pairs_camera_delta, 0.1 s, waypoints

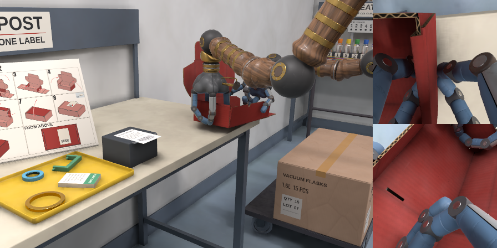R 229 -77 1505, -56 69 -46, -76 -22 61, 166, tips 0 -96 176, -25 0 112, 0 89 179, 17 0 147. L 85 -12 1343, -1 96 29, 8 29 -95, 12, tips 0 15 173, 17 -4 171, 5 -16 171, -13 4 173. Base. Camera 1264, 0 -96 -29

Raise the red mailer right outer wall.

R: position x=-1 y=+2 z=+0 rotation rx=-0.7 ry=+0.0 rz=-0.4 grip=-16 thumb thumb_x=+0 thumb_y=+4 thumb_z=+3 index index_x=+0 index_y=+0 index_z=+1 middle middle_x=+1 middle_y=-6 middle_z=+0 ring ring_x=+4 ring_y=+0 ring_z=-5 | L: position x=-1 y=-21 z=-6 rotation rx=+0.0 ry=+0.2 rz=+0.0 grip=-12 thumb thumb_x=+0 thumb_y=-2 thumb_z=-1 index index_x=-3 index_y=+1 index_z=-1 middle middle_x=-1 middle_y=+2 middle_z=-1 ring ring_x=+3 ring_y=-2 ring_z=-2 | base forward=+0 left=+0 turn_left=+0.0
